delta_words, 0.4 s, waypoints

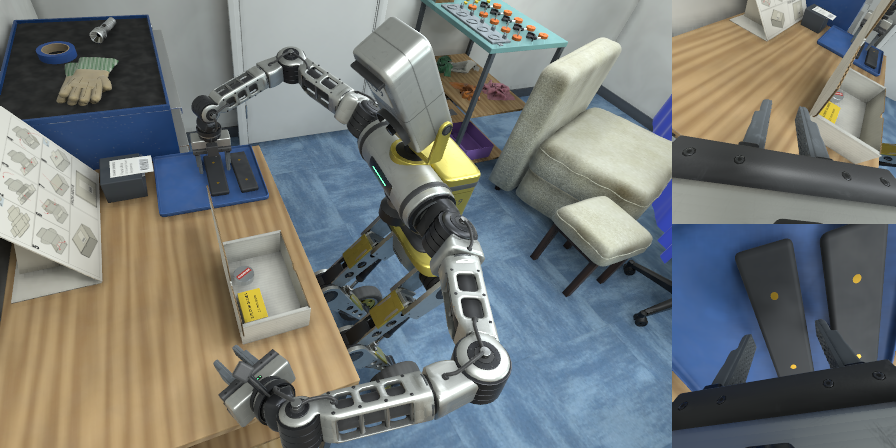R -295 863 1005, 0 100 0, 95 0 33, 72. L -118 724 319, -63 44 64, 70 -3 71, 30. Base. Camera 902, 8 73 68, 99 -10 0

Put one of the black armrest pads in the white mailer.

R down 18 L right 0 open 1 B500500500
